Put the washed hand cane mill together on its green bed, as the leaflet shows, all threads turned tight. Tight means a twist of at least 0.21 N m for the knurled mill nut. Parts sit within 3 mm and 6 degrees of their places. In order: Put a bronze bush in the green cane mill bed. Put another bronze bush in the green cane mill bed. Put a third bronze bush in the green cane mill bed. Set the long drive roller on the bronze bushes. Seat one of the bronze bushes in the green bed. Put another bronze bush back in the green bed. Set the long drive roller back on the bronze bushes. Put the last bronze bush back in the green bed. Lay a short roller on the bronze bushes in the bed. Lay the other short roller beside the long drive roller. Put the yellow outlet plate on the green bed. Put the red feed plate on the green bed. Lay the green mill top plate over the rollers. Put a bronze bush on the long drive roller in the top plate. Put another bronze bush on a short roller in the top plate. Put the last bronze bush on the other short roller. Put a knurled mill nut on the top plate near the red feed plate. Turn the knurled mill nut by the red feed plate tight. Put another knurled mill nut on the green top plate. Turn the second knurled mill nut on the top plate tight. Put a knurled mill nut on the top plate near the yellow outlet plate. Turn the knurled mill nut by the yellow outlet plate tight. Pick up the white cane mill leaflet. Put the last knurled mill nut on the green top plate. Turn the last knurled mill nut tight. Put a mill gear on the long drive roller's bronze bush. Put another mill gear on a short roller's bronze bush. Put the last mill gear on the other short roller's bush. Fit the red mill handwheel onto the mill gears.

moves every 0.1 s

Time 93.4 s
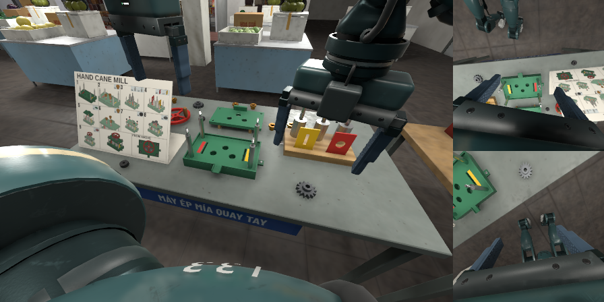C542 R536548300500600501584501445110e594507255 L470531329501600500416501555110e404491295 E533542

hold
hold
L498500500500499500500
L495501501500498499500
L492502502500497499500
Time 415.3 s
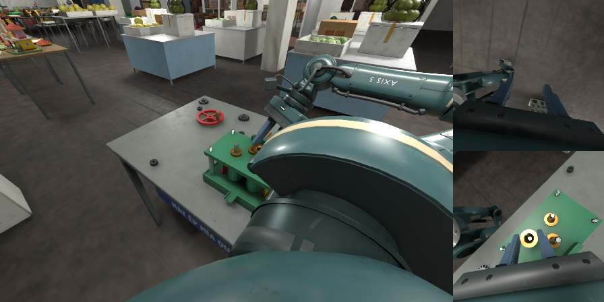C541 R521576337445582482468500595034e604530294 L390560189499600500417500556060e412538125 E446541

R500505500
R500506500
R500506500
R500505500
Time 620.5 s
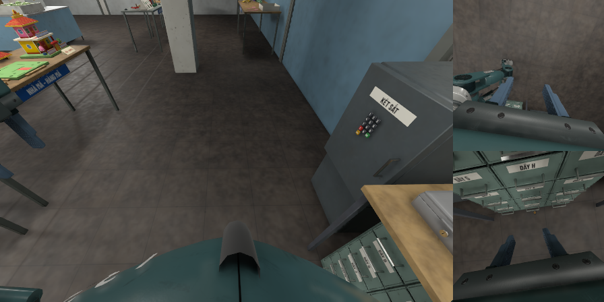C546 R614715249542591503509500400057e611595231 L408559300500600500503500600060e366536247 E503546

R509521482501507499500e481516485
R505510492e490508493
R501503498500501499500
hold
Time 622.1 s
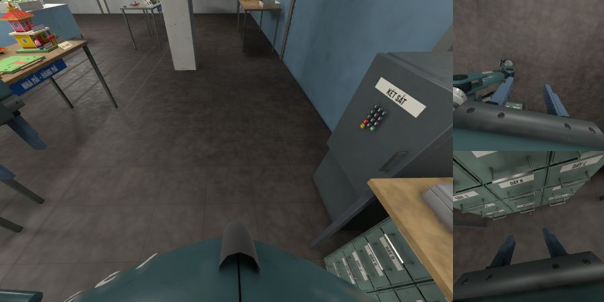C546 R616721244544590501502500400057e605599227 L408560300499600500502500600060e366535246 E503546

R500525500e496524501 L500524500e500521498
R500521500e500521500 L500521500e500521500
R500520500e501520500 L500521500e500521500
R500520500e500520500 L500520500e500520500
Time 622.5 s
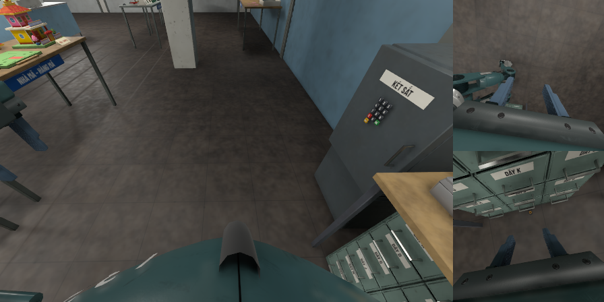C546 R616722244544590501502500400057e604599227 L408561300500600500502500600060e366535246 E503546

R500521500e499521500 L500520500e500520500
R500519500e501519499 L500519500e500520501
R500520500e501520499 L500520500e500520500
R500521500e500521500 L500521500e500520500
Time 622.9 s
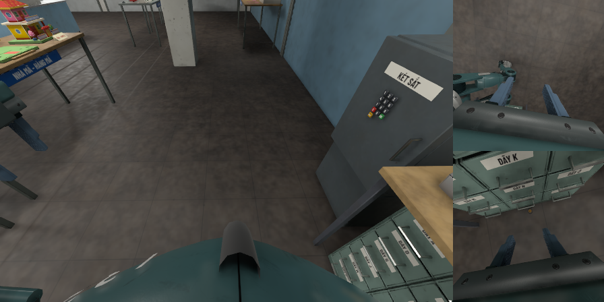C546 R616722244544590501502500400057e604600227 L408560300500600500503500600060e366536246 E503546

R500520500e501520500 L500520500e500521501
R500521500e500521500 L500521500e500521500
R500521500e500521500 L500521500e500521500
R500520500e501520500 L500520500e500521501
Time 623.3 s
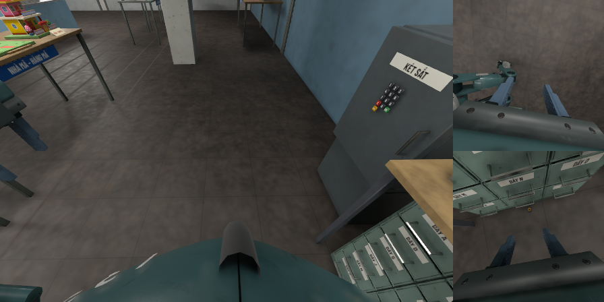C546 R616722244544590501502500400057e604599227 L408560300500600501502499600060e366535246 E503546

R500520500e500520500 L500521500e500521500
R500521500e499521500 L500521500e500520500
R500520500e500520500 L500520500e500520500
R500520500e501520500 L500520500e500520500
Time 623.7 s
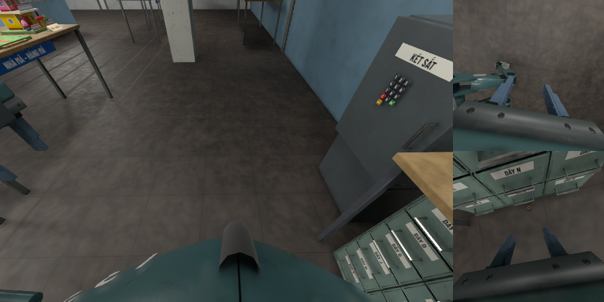C546 R616722244544590501502500400057e604601227 L408561300500600501503499600060e366536246 E503546

R500520500e501520500 L500520500e500520501
R500521500e500521500 L500521500e500521500
R500521500e500521500 L500521500e500522500
R500520500e501520500 L500520500e500521501
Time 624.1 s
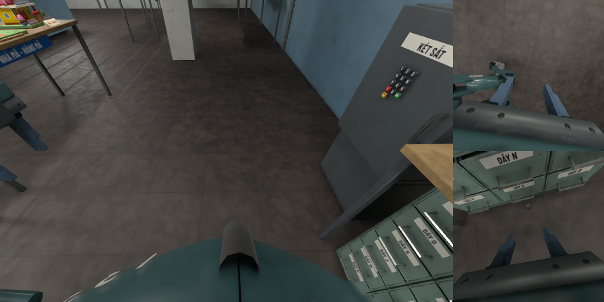C546 R616722244544590501502500400057e604600227 L408561300500600500503500600060e366536246 E503546

R500521500e500520500 L500521500e500520500
R500520500e500520500 L500520500e500520500
R500520500e501520500 L500519500e500520501
R500520500e501520500 L500520500e500520501
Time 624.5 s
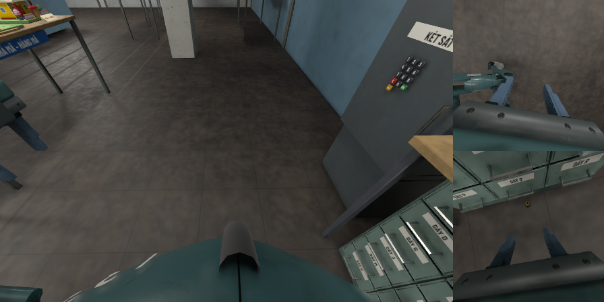C546 R616722244544590501502500400057e604599227 L408560300500600500503500600060e366535246 E503546

R500521500e500521500 L500521500e500521500
R500521500e500521500 L500521500e500521500
R500521500e500521500 L500521500e500521500
R500520500e501520499 L500520500e500521500
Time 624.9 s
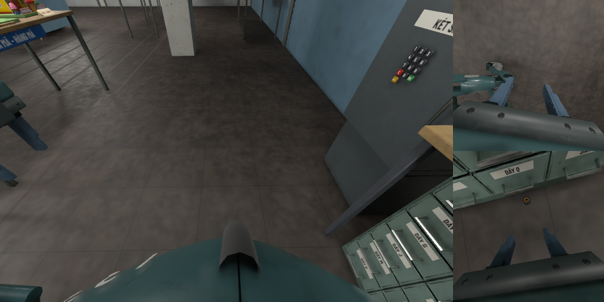C546 R616722244544590501502500400057e604599227 L408560300500600501502499600060e366535246 E503546

R500520500e500520500 L500521500e500521500
R500521500e499521500 L500522500e500521500
R500521500e499521500 L500521500e500520500
R500520500e501520500 L500519500e500520500
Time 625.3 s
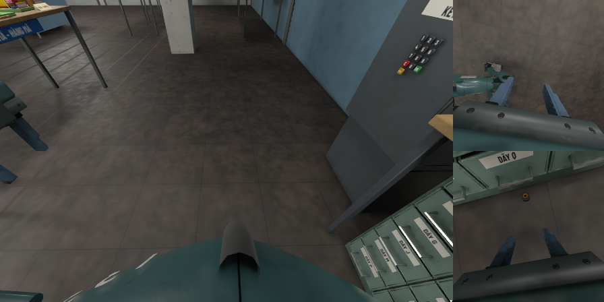C546 R616722244544590501502500400057e604599227 L408560300500600500503500600060e366535246 E503546

R500520500e501520500 L500520500e500520500
R500520500e500520500 L500520500e500521501
R500520500e500520500 L500520500e500520500
R500518500e502518499 L500518500e500520501
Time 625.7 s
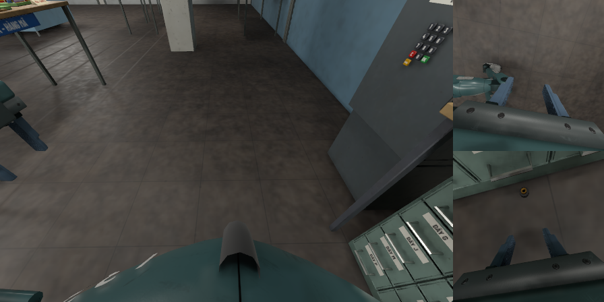C546 R616722244544590501502500400057e604599227 L408560300500600500503500600060e366535246 E503546

R500515500e505517499 L500515500e500520502
R500512499e505513499 L500513500e500517503
R499509500e502510500 L500509500e500511502
R501506500e500506500 L500505500e500505500
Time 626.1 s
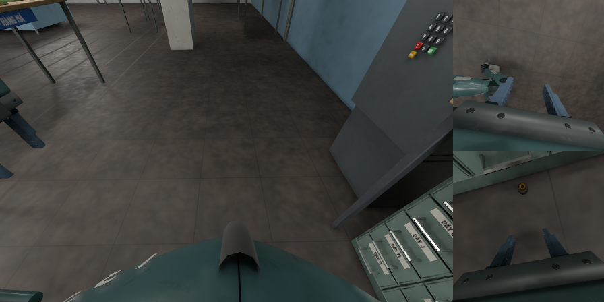C546 R616720244544590501502500400057e606599227 L408559300500600500503500600060e366536247 E503546

hold
R500501500
L500501500
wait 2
L500501500
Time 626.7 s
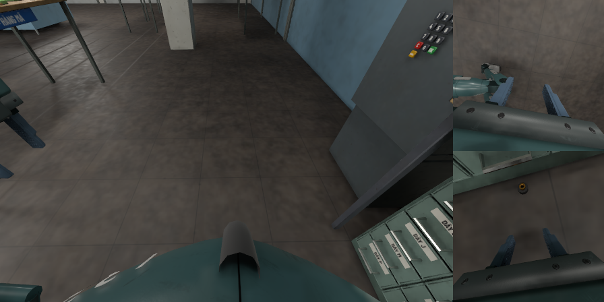C546 R616720244544590501502500400057e606599227 L408559300500600500503500600060e366536247 E503546

R500504500e500504500 L500504500e500504500
R500508500e500508500 L500508500e500508500
R500508500e500508500 L500508500e500508500
hold
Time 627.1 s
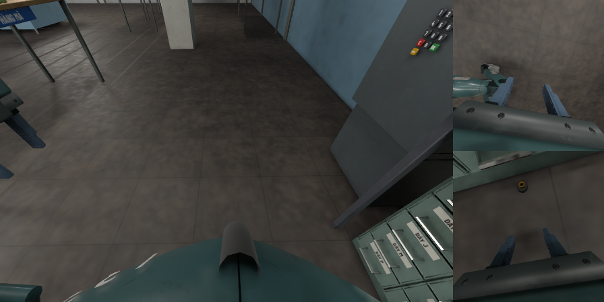C546 R616720244544590501502500400057e606599227 L408559300500600500503500600060e366536247 E503546

L500500500
R500500500
hold
hold
R499501500
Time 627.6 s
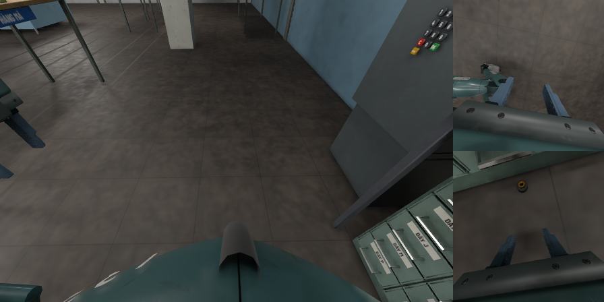C546 R616720244544590501502500400057e606599227 L408559300500600500503500600060e366536247 E503546

R498503500
R498504499500501501500
R497505498
R496505498500501501500
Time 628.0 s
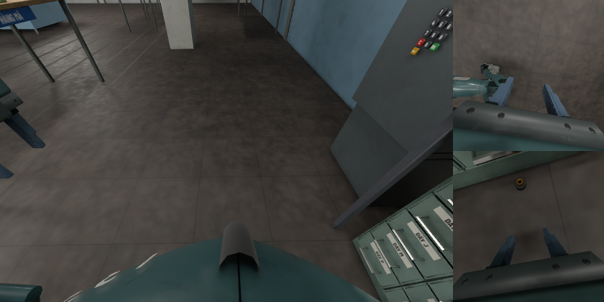C546 R615722244543590501501500400057e604600227 L408559300500600500503500600060e366536247 E503546

R496505498500501501500e494504496
R498504498e494504495
R497505498500501501500e493504496
R497505498e494504497
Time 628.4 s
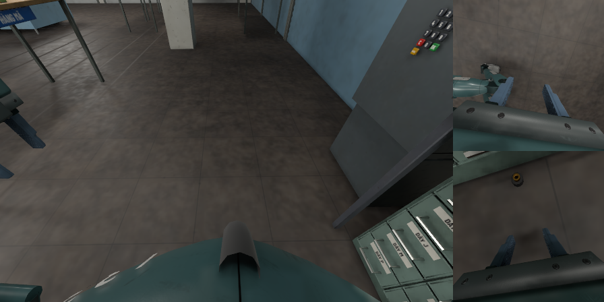C546 R614724243541591500500500400057e602602226 L408559300500600500502500600060e366536247 E503546

R498505498500501500500e494504498
R497505498500501500503e494504498
R497505498500501501500e494504498
R497505498500501501500e494504498
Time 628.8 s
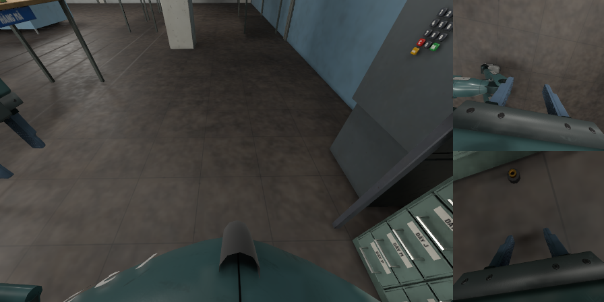C546 R613726242541591499498500400060e599604225 L408559300500600500503500600060e366536247 E503546

R497505498500501501500e493504498
R497505498500501501500e493504498
R498504498e494503499
R496505498500501501500e494504500
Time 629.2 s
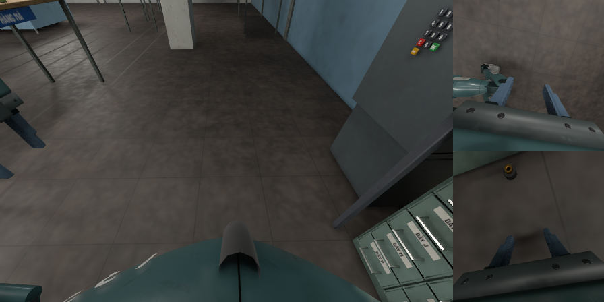C546 R611728241540592499497500400060e596605224 L408559300500600500503500600060e366536247 E503546

R497505499
R498504499500501500500
R497504499500501501500
R497503499500501501500
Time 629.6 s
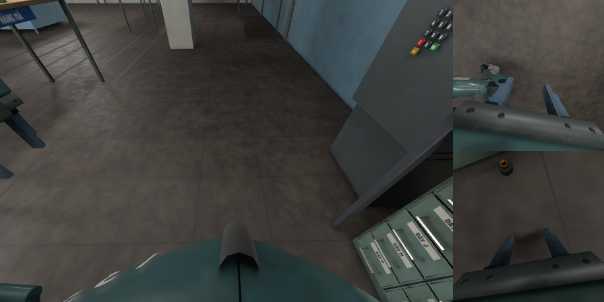C546 R610730240538592498495500400060e594607224 L408559300500600500503500600060e366536247 E503546

hold
hold
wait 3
R500501500e495502494
Re492503490
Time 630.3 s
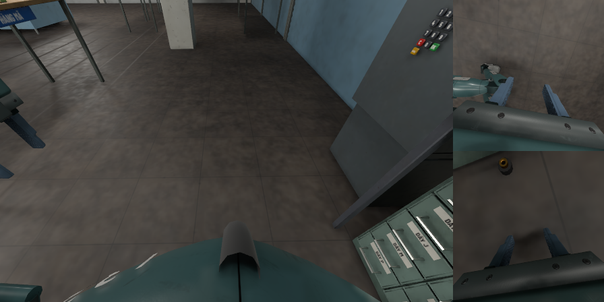C546 R610731241539592498495500400060e593607223 L408559300500600500503500600060e366536247 E503546

Re492503489
Re492502489
Re491503490
R500500501e491503491
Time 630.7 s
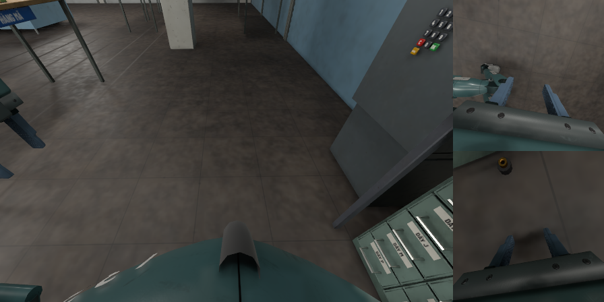C546 R610731240538592498495500400060e589608219 L408559300500600500503500600060e366536247 E503546

Re490503491
hold
hold
hold
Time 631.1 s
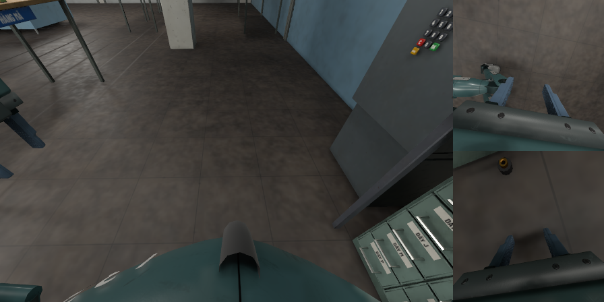C546 R610731240539592498495500400060e587609217 L408559300500600500503500600060e366536247 E503546

R500500500
B500499500
B500498501
B500496501
B500494501
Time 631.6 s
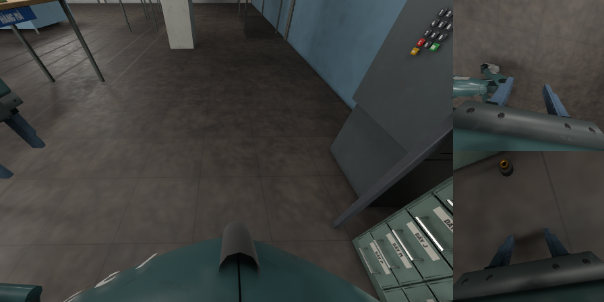C546 R610731240539592498495500400060e587609217 L408559300500600500503500600060e366536247 E503546

B500493501
B500492502
B500490503
B500488503
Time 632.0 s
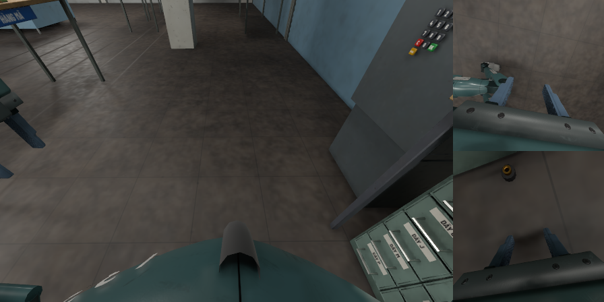C546 R610731240539592498495500400060e587609217 L408559300500600500503500600060e366536247 E503546

B500488503
B500487503
B500486503
R500500500 B500485503
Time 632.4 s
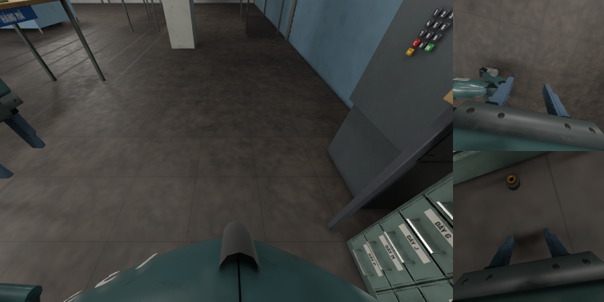C546 R610731240539592498495500400060e587609217 L408559300500600500503500600060e366536247 E503546

B500485504
B500484504
B500483504
B500483504
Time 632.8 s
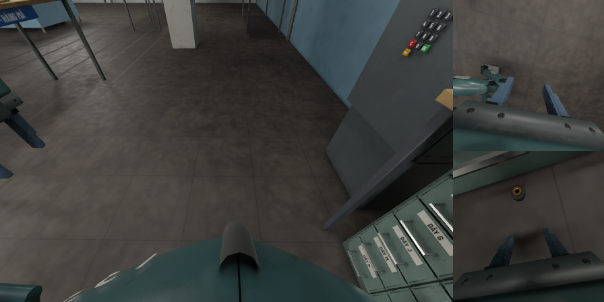C546 R610730240539592498495500400060e586609216 L408559300500600500503500600060e365536247 E503546

B500484504
B500484504
B500484504
B500484504
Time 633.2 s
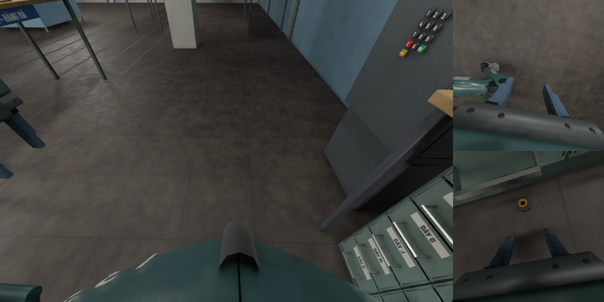C546 R610730240539592498495500400060e586609216 L408559300500600500503500600060e365536247 E503546

B500484503
B500485503
B500486503
B500487503
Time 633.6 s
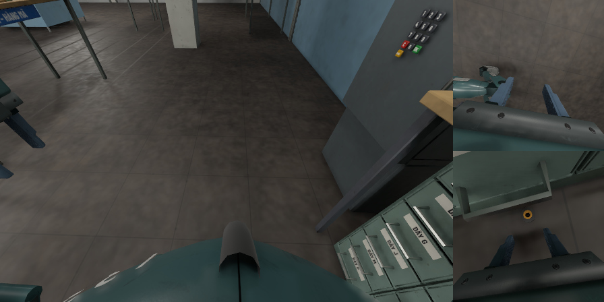C546 R610730240539592498495500400060e586609216 L408559300500600500503500600060e366536247 E503546

B500488503
B500489503
B500491503
B500492502
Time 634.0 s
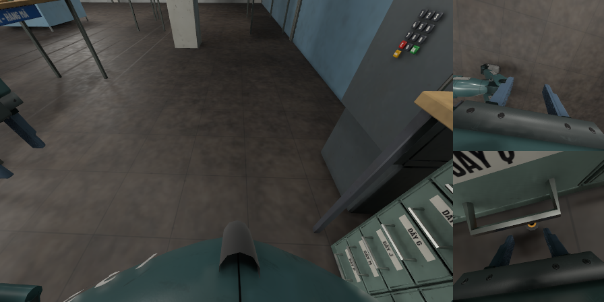C546 R610731240539592498495500400060e587609217 L408559300500600500503500600060e366536247 E503546

B500493501
B500494501
B500496501
hold
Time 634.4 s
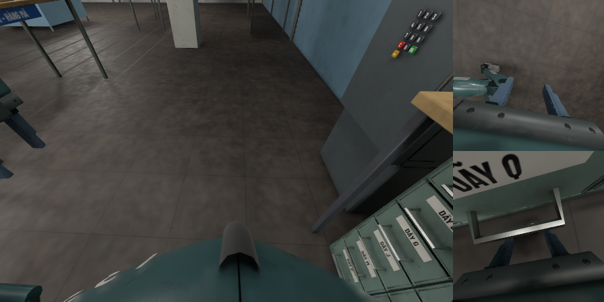C546 R610731240539592498495500400060e587609217 L408559300500600500503500600060e366536247 E503546

hold
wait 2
R500500500500500500497
R501501499500500499497
R502501498500500497500
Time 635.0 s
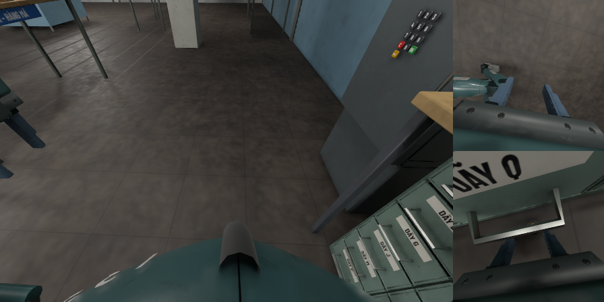C546 R610731240539592498495500400057e587609217 L408559300500600500503500600060e366536247 E503546

R502502497500500496500
R503502495500500496495
R503503495500500495500
R502503495500500495500
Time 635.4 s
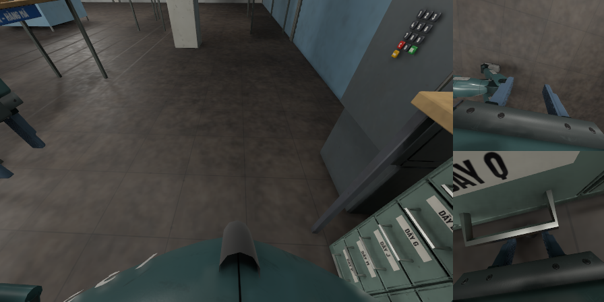C546 R611731239544590498495500400052e583611218 L408559300500600500503500600060e366536247 E503546

Re499502506
R501500499
Re506499505
R500501499499500499497
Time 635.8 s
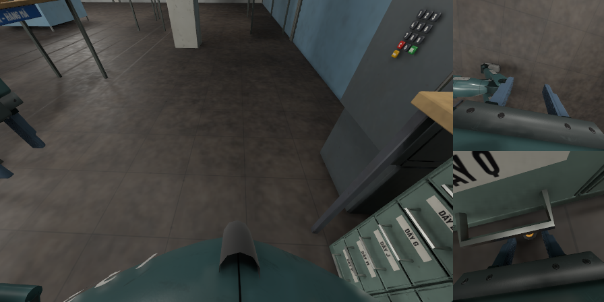C546 R611732238547588498495500400052e584611220 L408559300500600500503500600060e366536247 E503546

R502501498500500498500
R501502498500499498500
R501501498500500498500e500501507
R499501500500500499500e504500509
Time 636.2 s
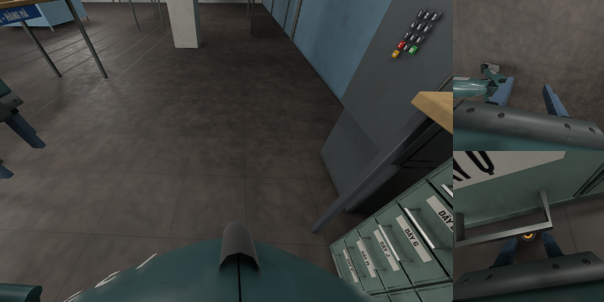C546 R612733237550587498495500400049e583611222 L408559300500600500503500600060e366536247 E503546

Re506499507
hold
Re504499506
R501501500
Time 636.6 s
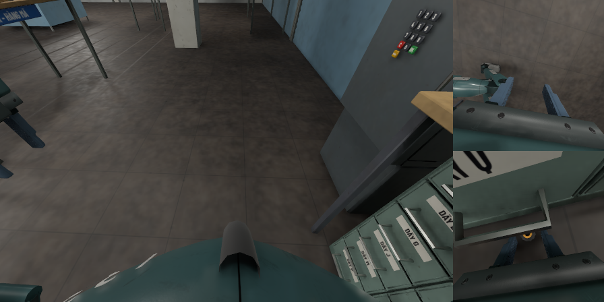C546 R612733237550587498496500400049e585611225 L408558300500600500503500600060e366536247 E503546

R503502499500500499500
R501503499
Re497501509
hold
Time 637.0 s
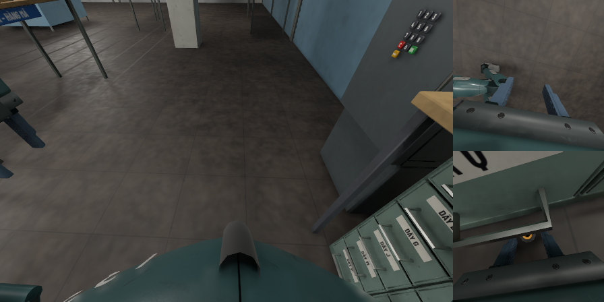C546 R612734237550586498496500400049e583612228 L408559300500600501503500600060e366536247 E503546

Re503499507
R500500499
R501500499499500499500e499501507
R501502499e494502507
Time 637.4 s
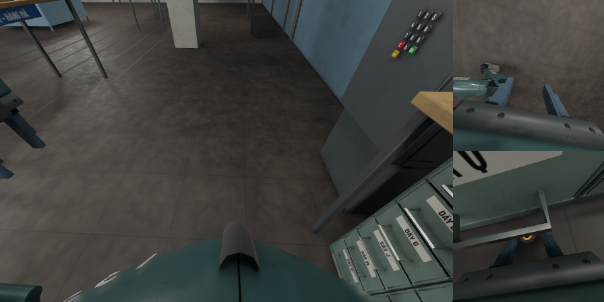C546 R613734237551586498496500400049e583612230 L408559300500600500503500600060e366536247 E503546

R502502501500500499500
R503501500
R502501500
hold
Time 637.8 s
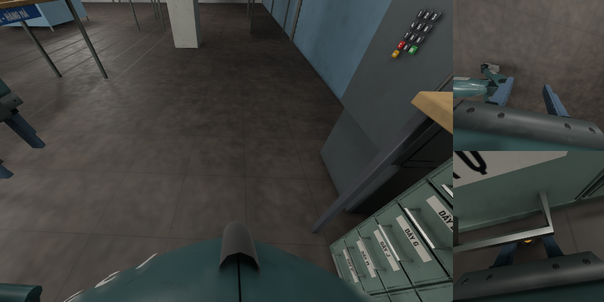C546 R614734237552585498496500400049e581612232 L408559300500600500503500600060e366536247 E503546

R500500500
hold
hold
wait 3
R500500500500500500495
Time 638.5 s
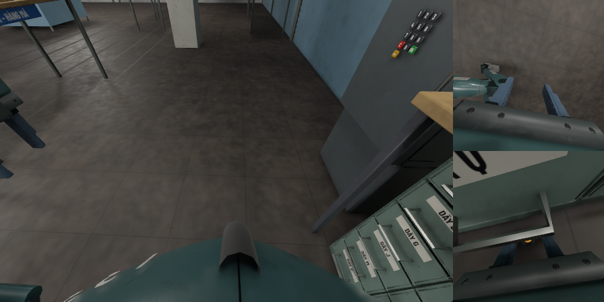C546 R614734237552585498496500400049e581612232 L408559300500600500503500600060e366536247 E503546

R500501500
hold
R500501500500500500495
hold
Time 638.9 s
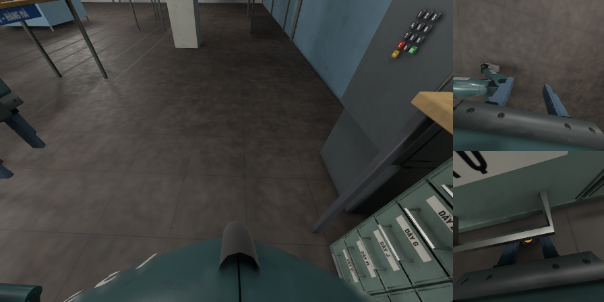C546 R614734237552585498496500400040e581612232 L408559300500600500503500600060e366536247 E503546

R500501500500500500495
hold
R500501500500500501495
hold
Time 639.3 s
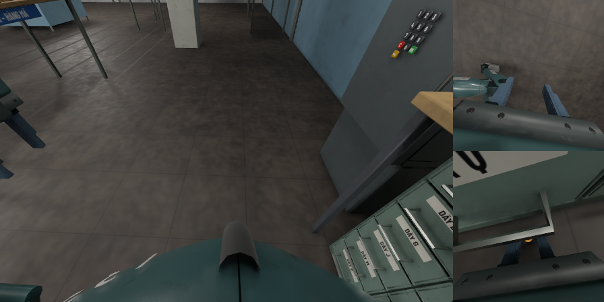C546 R614734237552586498496500400031e581612232 L408559300500600500503500600060e366536247 E503546

R500501500500500500495
hold
R500501500500500500495
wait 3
R499500500
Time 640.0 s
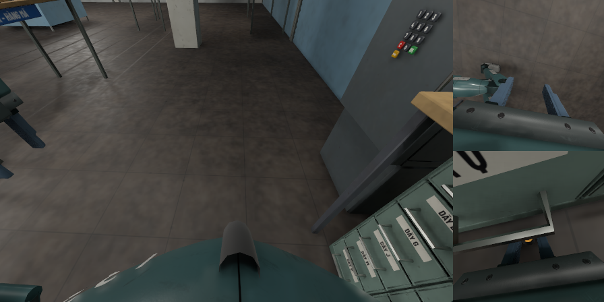C546 R614734237552585498496500400031e581612232 L408559300500600500503500600060e366536247 E503546

R497498500500501501500
R496497500
R497496500500500501500e510496493
R496497500500500502500e510496491
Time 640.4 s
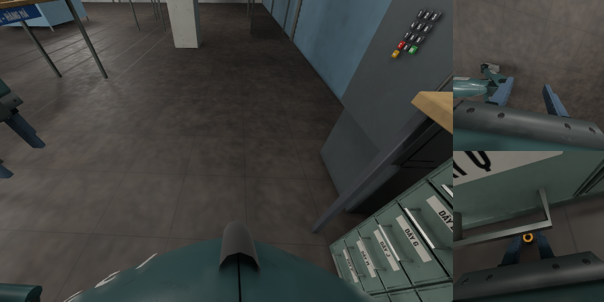C546 R612733237550586497495500400031e585611230 L408559300500600501503500600060e366536247 E503546

R498497500e509496493
R499498501e505498497
hold
hold
hold
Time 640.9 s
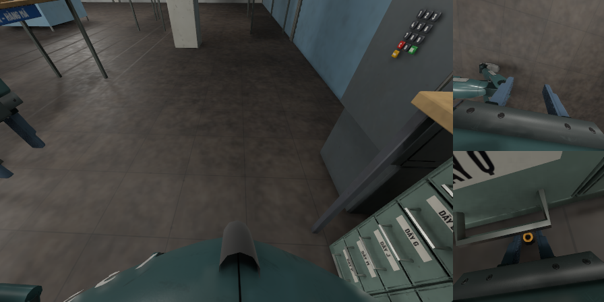C546 R612732237550587498495500400031e587610228 L408558300500600500503500600060e366536247 E503546

B500502500
B500506500
B500512500
B500518500
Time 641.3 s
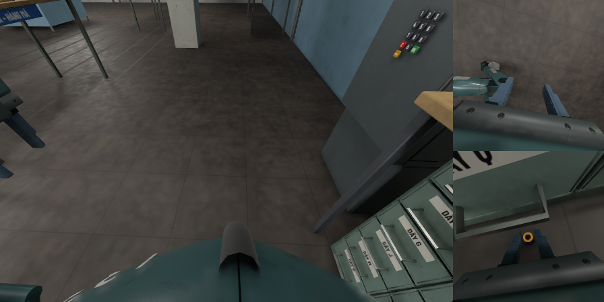C546 R612732237550587498495500400031e587610228 L408558300499600500503500600060e366536247 E503546

B500524500
B500528500
B500531500
B500533500
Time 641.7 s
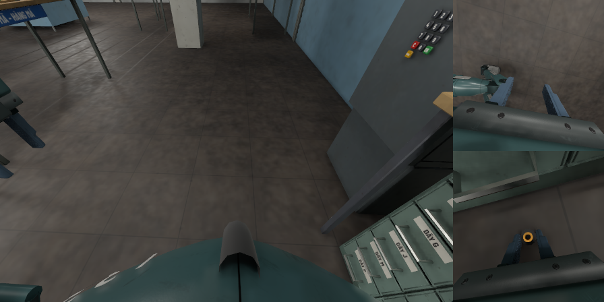C546 R612732237550587497495500400031e585610228 L408559300500600500503500600060e365536247 E503546

B500535500
B500535500
B500535500
B500534500
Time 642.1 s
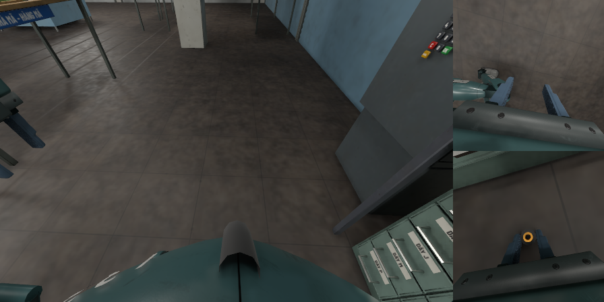C546 R612732237550587498495500400031e587610228 L408559300500600500503500600060e366536247 E503546

B500531500
B500529500
B500524500
B500520500
